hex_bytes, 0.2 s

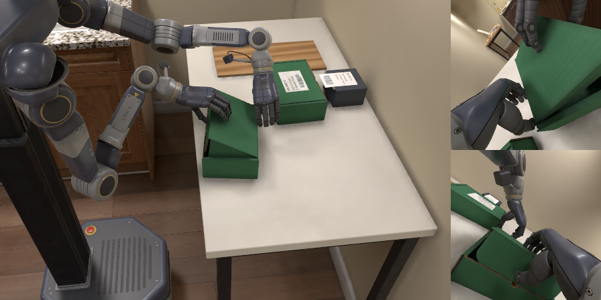R -27 849 994, 45 89 -2, 89 -45 -3, 55, tips 15 11 124, 21 82 126, 4 82 125, -12 82 122, -28 84 109. L 115 901 1048, 12 99 0, 0 0 100, 45, tips 15 -17 124, 21 -76 125, 4 -77 125, -13 -78 121, -28 -79 109. Base. Camera 973, 0 71 71, 100 0 0

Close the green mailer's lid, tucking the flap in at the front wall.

80A8277E381E80E7E49938008008008008008008008008008008008008008008007FC801803800800800879800800800800800800800800800800800800800800800800800800
